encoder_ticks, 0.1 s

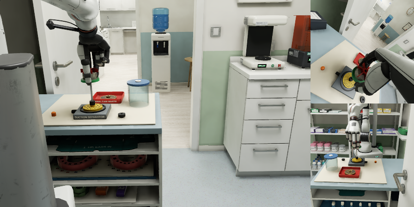R joints 30 -8 111 0 50 -34, 535 -214 162, 0 1 -100, 96 -27 -1, 63, tips 21 23 176, 34 108 178, 9 107 178, -15 61 80, -31 59 73. Torso joints 426. Base. Camera -517 -143 397, 90 -29 -32, -31 -95 -1
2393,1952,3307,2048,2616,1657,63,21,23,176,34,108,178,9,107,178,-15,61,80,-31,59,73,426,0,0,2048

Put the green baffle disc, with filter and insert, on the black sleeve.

2393,1952,3315,2054,2605,1657,48,22,37,174,34,100,177,9,100,176,-15,61,79,-30,59,73,426,0,0,2048
